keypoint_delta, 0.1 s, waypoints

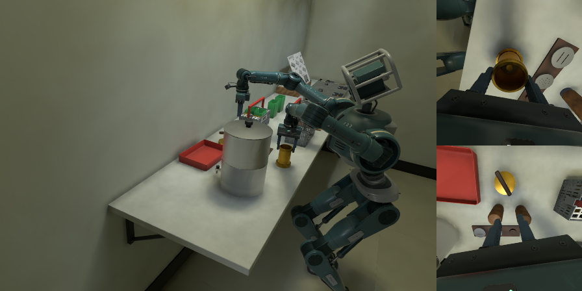R 156 577 1610, 0 100 0, 21 0 98, 34. L 388 681 1412, -1 100 1, -96 -1 28, 66. Base. Camera 1574, 3 44 90, 100 -6 0

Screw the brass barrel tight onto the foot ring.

R500501500 L499504498520500514483500487 B500500500
